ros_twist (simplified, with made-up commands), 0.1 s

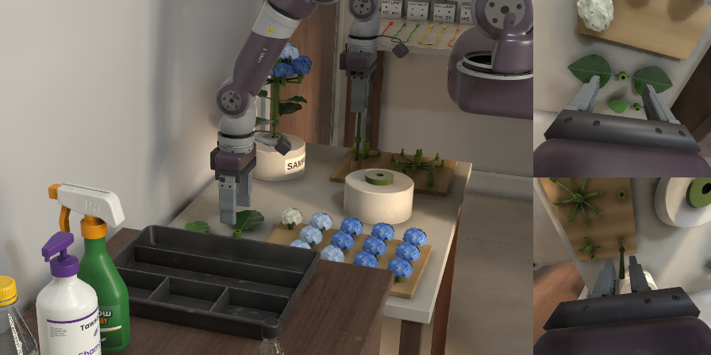R 359 -169 893, -1 0 -100, 0 100 0, 26. L 506 224 782, 0 0 -100, 0 100 0, 76. Base. Camera 2 1646 1446, 28 -89 -37, -95 -31 2

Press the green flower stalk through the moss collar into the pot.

right_twist: {linear: {x: -0.001, y: -0.001, z: -0.004}, angular: {x: 0.00, y: 0.00, z: 0.00}}
right_gripper: {position: 0.000}
left_twist: {linear: {x: 0.001, y: 0.000, z: 0.003}, angular: {x: 0.01, y: -0.03, z: 0.00}}
left_gripper: {position: 0.036}
cmd_vel: {linear: {x: 0.000, y: 0.000}, angular: {z: 0.00}}
